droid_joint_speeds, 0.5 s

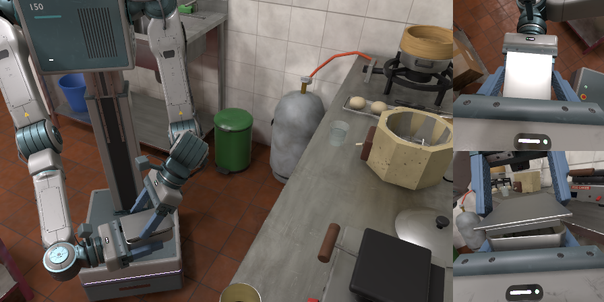R joints 43 -17 31 77 -90 76, 635 177 86, -26 97 -1, 97 26 0, 75. L joints 28 6 96 44 -103 -59, 638 154 136, 23 -61 -76, -96 -27 -7, 78. Torso joints 786. Camera 1233 258 793, -78 13 -62, 16 99 0

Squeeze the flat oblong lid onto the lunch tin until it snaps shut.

[-0.01, 0.00, 0.02, 0.00, 0.00, 0.01, 0.41, 0.06, -0.03, -0.10, -0.06, -0.12, 0.04, 0.38, 0.000]
